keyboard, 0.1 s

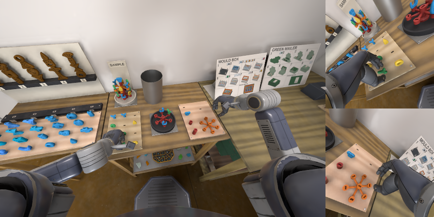R 304 481 361, 0 100 0, -18 0 98, 33, tips 14 23 125, 24 70 126, 7 71 125, -10 40 66, -22 39 60. L -211 545 203, 0 100 0, 18 0 -98, 26, tips 15 -26 124, 24 -67 125, 6 -67 126, -10 -41 66, -21 -39 59. Base. Head -3 52. Camera 594, 0 78 62, 100 0 0

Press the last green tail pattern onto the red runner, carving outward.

R> x1 L> f1
